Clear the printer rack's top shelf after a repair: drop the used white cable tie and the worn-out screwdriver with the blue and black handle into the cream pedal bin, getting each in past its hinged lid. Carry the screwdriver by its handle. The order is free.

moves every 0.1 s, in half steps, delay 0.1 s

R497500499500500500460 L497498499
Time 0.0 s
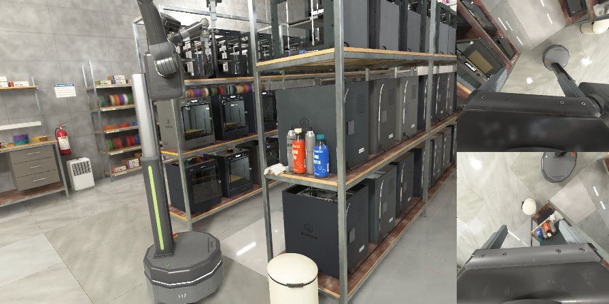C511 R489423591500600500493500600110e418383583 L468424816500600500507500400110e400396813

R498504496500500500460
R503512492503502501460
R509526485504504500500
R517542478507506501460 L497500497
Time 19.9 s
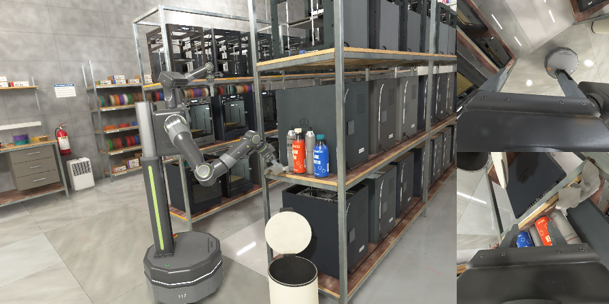C511 R554597615557575533486470594060e461592577 L468502816500600500507500400110e400476811

R497458499e503460503 L497458499e503456497
R497460499e502462504 L496460500e502458499
R497460499e502462504 L496460500e502458499
R498460501e502462504 L497460499e504458498
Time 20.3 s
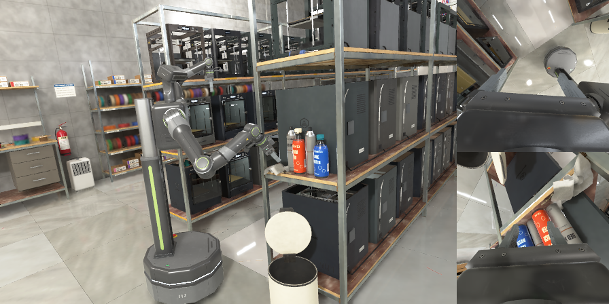C511 R554588615557575533486470594060e461583577 L468493816500600500507500400110e400467811

R498458501e503460503 L497458499e503456497
R497456499e503460503 L497456499e503454497
R497456499e503458503 L497458499e503456497
R497460499e503462503 L497460499e502458499
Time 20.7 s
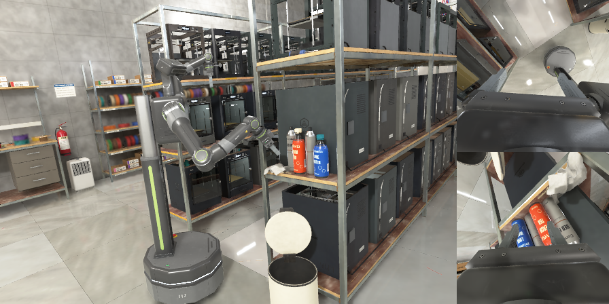C511 R554579615557575533486470594060e461574577 L468484816500600500507500400110e400458811

R497460499e503462503 L496460500e504458498
R499458498e503462503 L496458500e503458497
R500458500e504462505 L497460499e503458497
R498462501e502464506 L497462499e503460501
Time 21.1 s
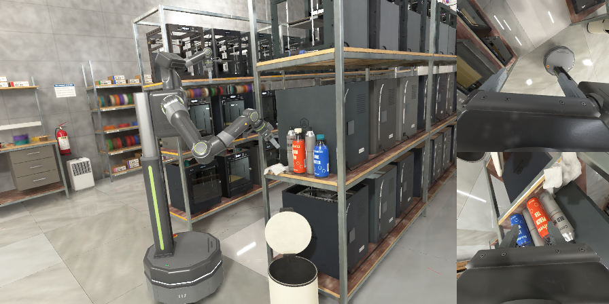C511 R554570615557575533486470594060e461565577 L468475816500600500507500400110e400449811

R497466499e500464504 L497468499e502464506
R497472499e498470505 L496474500e503470507
R497478499e500478506 L496478500e503476503
R497484499e503486503 L497484499e504482498
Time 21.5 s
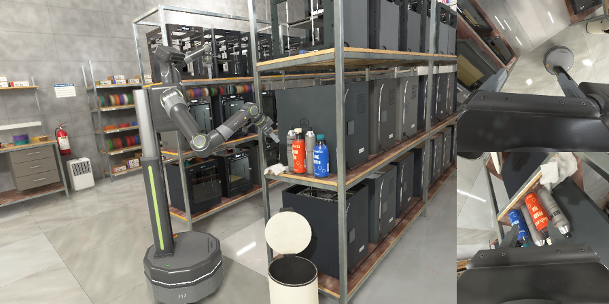C511 R554563615557575533486469594060e461557578 L468469816500600500507500400110e400442813

hold
L497496499
hold
hold
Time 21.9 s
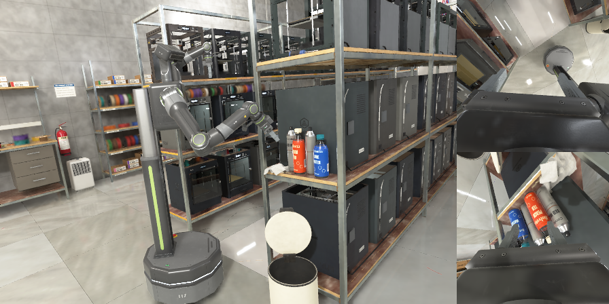C511 R554562615557575533486469594060e461555578 L468467816500600500507500400110e400440813

hold
R499494498496496500540
R500492496489492500500
R505488491483488500500
R510482487475482502500
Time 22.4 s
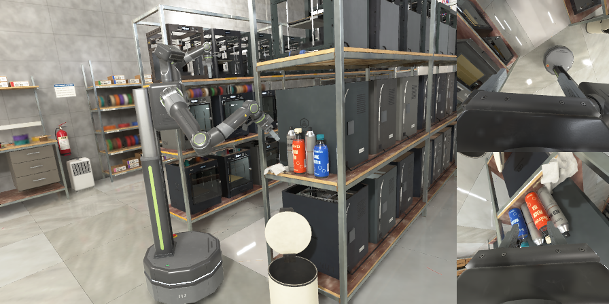C511 R554562614556577531484473595060e462555578 L468467816500600500507500400110e400440813

R516468481465474499500
R520454475459470495500
R525438471457468494500
R530426468454468493500
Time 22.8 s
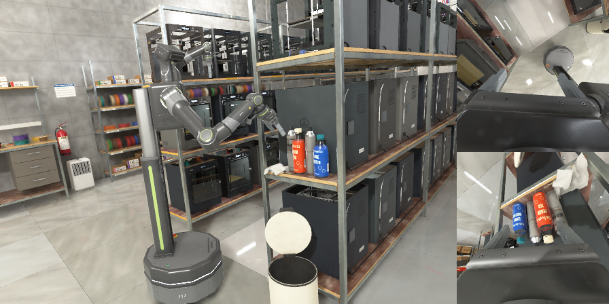C511 R558555610552582521466497594100e471550581 L468467816500600500507500400110e400440813

R532416467453468491500
R532410467455468490500
R530404466458470491500
R527402470459472491500
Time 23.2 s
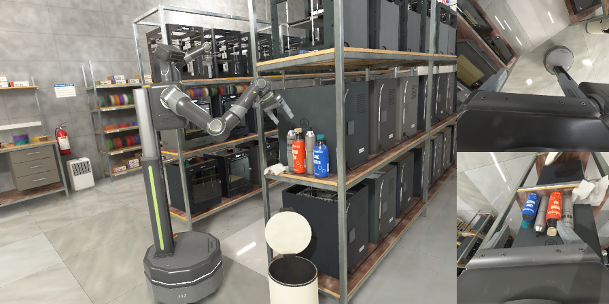C511 R566537603554584505445531577100e483539584 L468467816500600500507500400110e400440813

R525400471461474490500
R523398471462476492500
R519396473460476492500
R516396476461478494500
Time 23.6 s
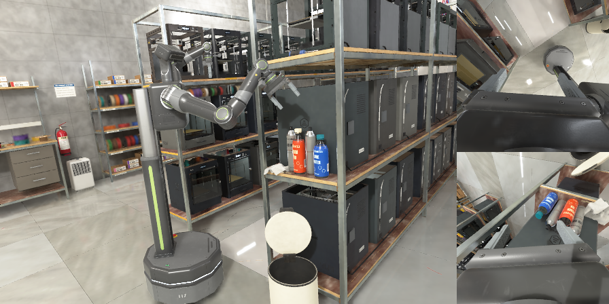C511 R572515597560580492434554551100e493526586 L468467816500600500507500400110e400440813

R515396479463478494500
R511394480461478494500
R508394482460478497500
R507394486461478499500
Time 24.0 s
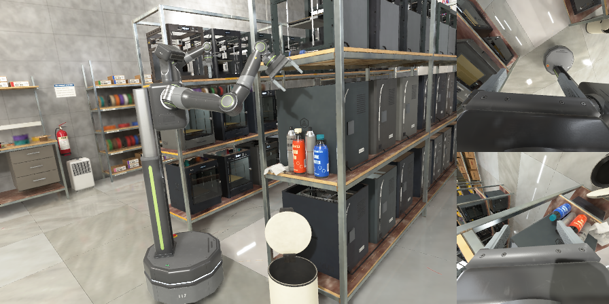C511 R576492592565573480430568521100e500512591 L468467816500600500507500400110e399440813

R508394493460478501500
R509398501457478505500
R510404509455476507500
R512410519454476510500
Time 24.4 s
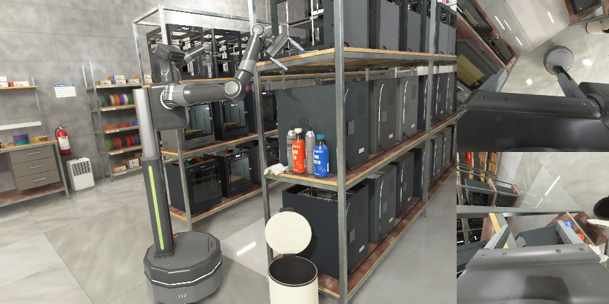C511 R578469590568567470428568487100e505496599 L468467816500600500507500400110e399440813

R515422533453476513500
R519434546452474515500
R520450561452474520500
R523466573453476521500
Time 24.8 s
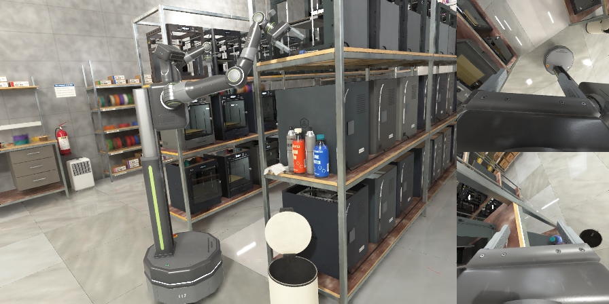C511 R582452598568561461428549451100e509481613 L468467816500600500507500400110e399440813

R524482581456478520500
R524492581461480520500
R520500570468482517500
R512504556476486514500
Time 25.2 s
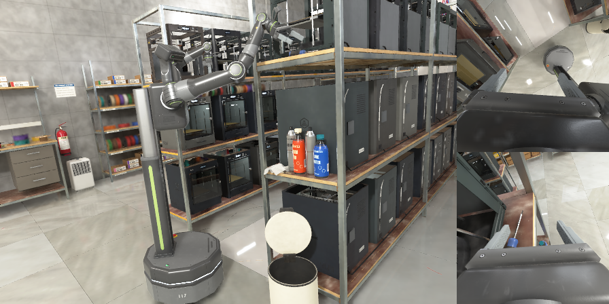C511 R588447615566558452433516428100e510474631 L468467817500600500507500400110e399440813

R506504536484490509500
R502504521491494504500
R500502506496498502500
hold
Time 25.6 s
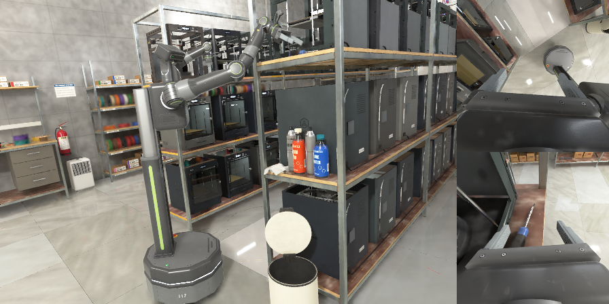C511 R591448625565556449438500421100e510473639 L468467817500600500507500400110e399440813

hold
hold
hold
R495500498
R493500494
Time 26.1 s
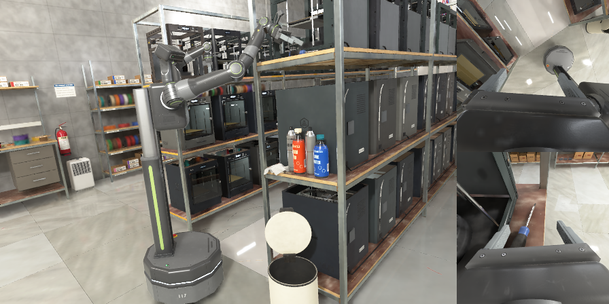C511 R591448626565556449438500421100e510473639 L468467817500600500507500400110e399440813

R493498494
hold
hold
hold
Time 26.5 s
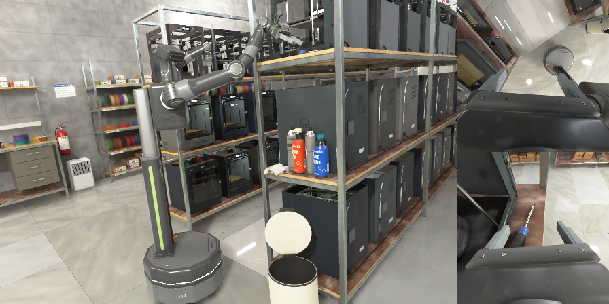C511 R590448625565556449439500421100e510473639 L468467817500600500507500400110e399440813

R499506498504500505500
R500514500508500510500
R503520501510500515500
R503528503513500516500
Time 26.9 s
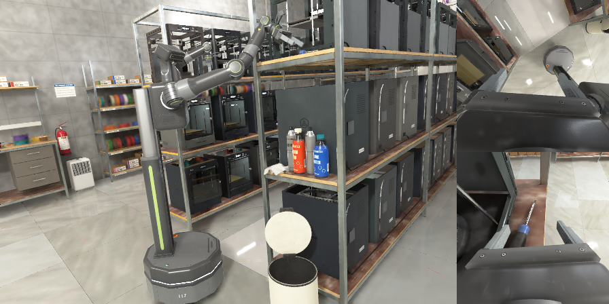C511 R591450626562561451438500421100e509471639 L468467817500600500507500400110e399440813

R501530502512500513500
R500528500507500508500
R497526497
R497524497
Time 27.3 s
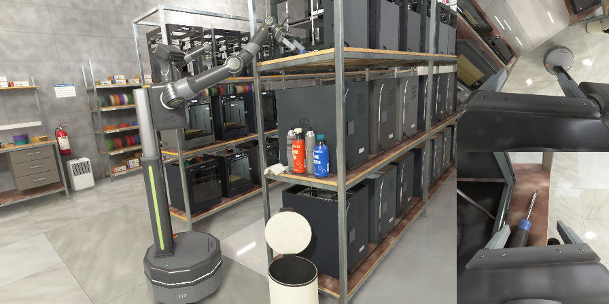C511 R592456627557570456438500421100e508466640 L468467817500600500507500400110e399440813

R497518497
R495512498
hold
hold
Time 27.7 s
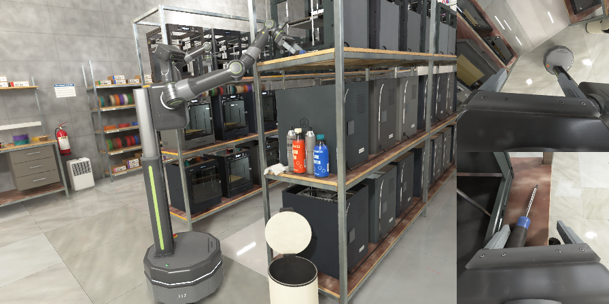C511 R592460627557569456438500421100e509472639 L468467817500600500507500400110e399440813

hold
R496500495
R496500495500500500460
R496500495500500500460
R497500497500500500460
hold
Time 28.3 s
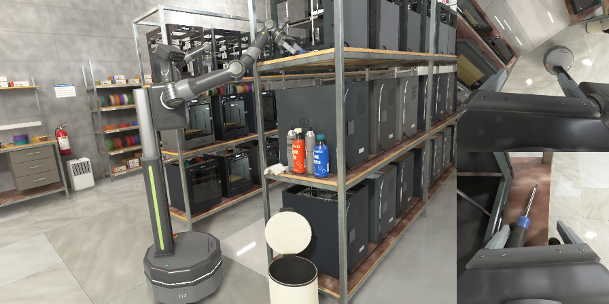C511 R592460627557569456438500421097e509472639 L468467817500600500507500400110e399440813

R495500498500500500460
R494500496500500500460
R496500495500500500460
R496500495500500500460
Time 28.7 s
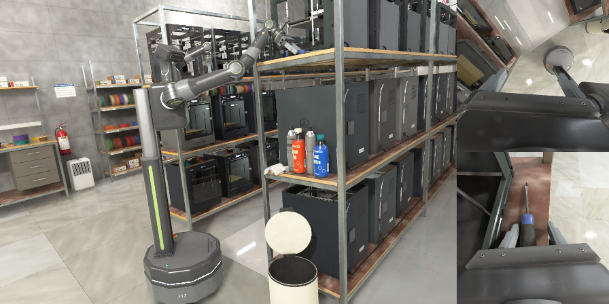C511 R592460627557569456438500421059e509472639 L468467817500600500507500400110e399440813

R497498497500500500460
R497500497500500500461
hold
hold
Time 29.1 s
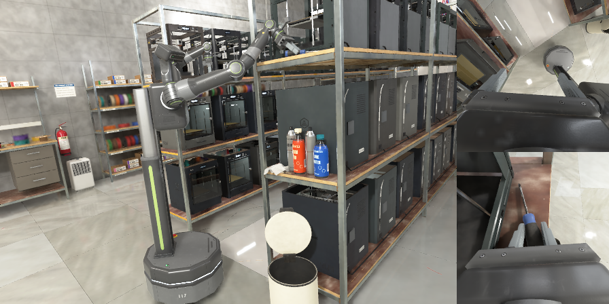C511 R592460627556569455438500421033e509472639 L468467817500600500507500400110e399440813

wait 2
R492490497498500496500
R488480496495500493500
R485466495490500487500
R481454495486500482500
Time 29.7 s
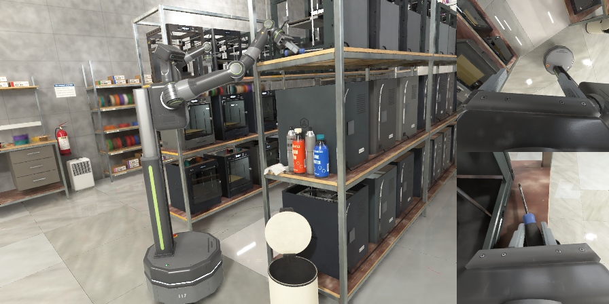C511 R592458627558567454438500421033e510473639 L468467817500600500507500400110e399440813

R481456495489500483500
R485468495490500487500
R491482495
hold
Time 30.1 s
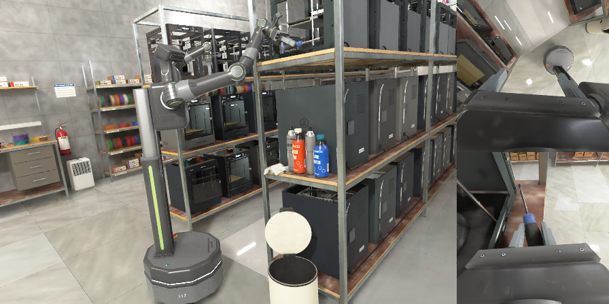C511 R588449626566555449439500421033e511477639 L468467817500600500507500400110e399440813

hold
hold
R494498490
R492496481
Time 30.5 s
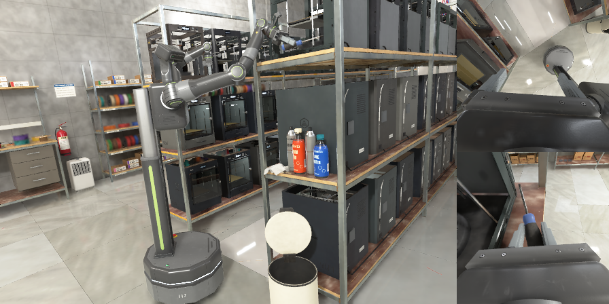C511 R588449626566555449438500421033e510477639 L468467817500600500507500400110e399440813

R493498466502502499500
R490500450502504499500
R487508432504508498500
R487516419504514498500
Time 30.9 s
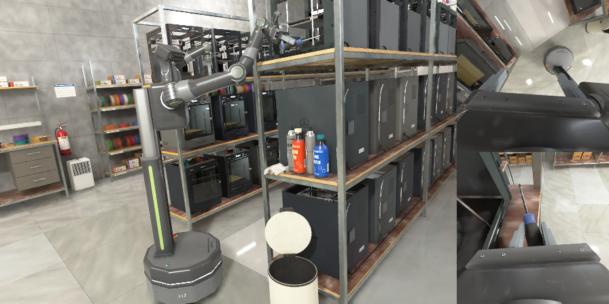C511 R587448620565555448437501422033e511478635 L468467817500600500507500400110e399440813

R482528408506520500500
R479538405508524499500
R476544404508526499500
R474548405508526499500
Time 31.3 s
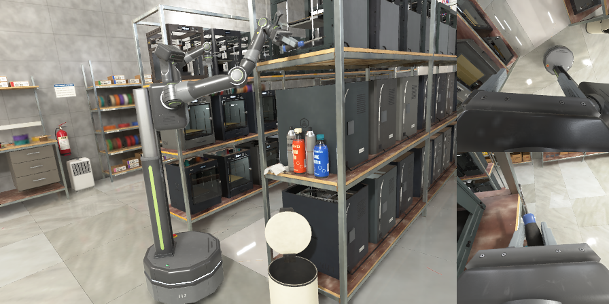C511 R584455601558557442427505432033e511483624 L468467816500600500507500400110e399440813

R470552406506528500500
R467554408506528500500
R464556411506526498500
R463560414504526498500
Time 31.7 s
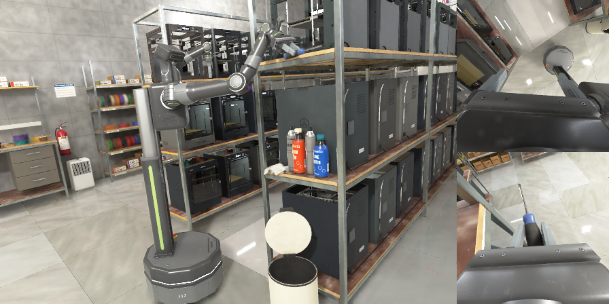C511 R578466580545560434415509449033e509491611 L468467817500600500507500400110e399440813

R462564418504526500500
R465566424504524500500
R464572428503522501500
R465576434502520504500
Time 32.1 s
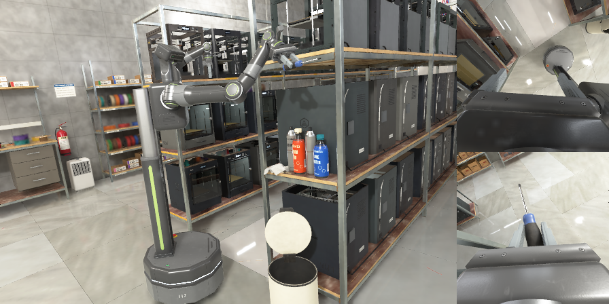C511 R571481562532562429406510467033e505501599 L468467816500600500507500400110e399440813

R468582444502516506500
R471588451504512505500
R478594462505510507500
R483596470505506507500
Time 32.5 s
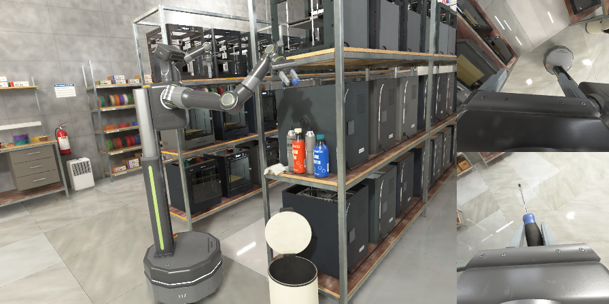C511 R564499549521565427403508479033e498513589 L468467816500600500507500400110e399440813

R488600481506502509500
R492604490508498510500
R496606500511496511500
R498606505511494511500
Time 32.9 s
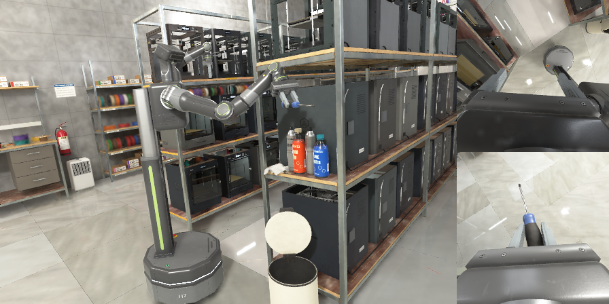C511 R562522544515569429402502481033e492524585 L468467816500600500507500400110e400440813

R499604513513492510500
R499604518515490509500
R499604524515490509500
R499602529516490508500
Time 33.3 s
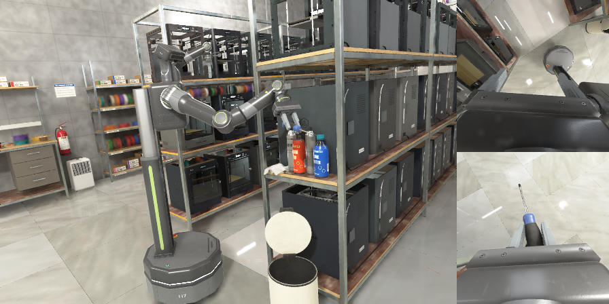C511 R562546547513577437403496475033e488534586 L468467816500600500507500400110e400440813

R496600532516488508500
R495600536518488508500
R494600539518490508500
R493600542518490508500
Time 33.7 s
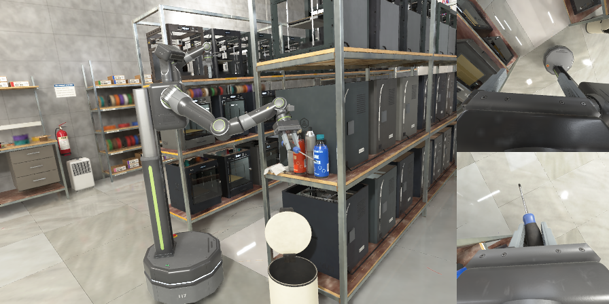C511 R562570554512585449406493467033e485542589 L468467816500600500507500400110e400440813

R493598546520488507500
R489596548522488506500
R485594549522490506500
R483594548522492506500
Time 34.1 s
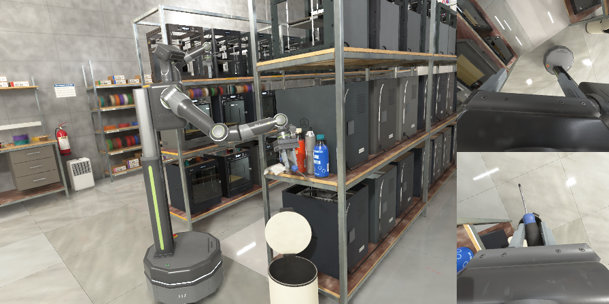C511 R561592564511592463410494458033e483549593 L468467816500600500507500400110e400440813

R483592548522492506500
R479592545521492504500
R476590536520492502500
R473584524519494503500
